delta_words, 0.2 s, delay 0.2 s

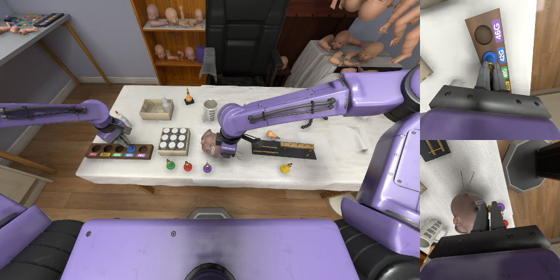R 67 503 251, 2 100 0, -18 1 -98, 10. L -399 563 337, 0 100 0, -45 0 -89, 10. Base. Head 0 58. Camera 652, 0 85 53, 100 0 0

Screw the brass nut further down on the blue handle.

R left 79 down 3 near 11 cw 6 tipleft 1 close 10 L down 7 cw 59 close 10 B500500500 E500499
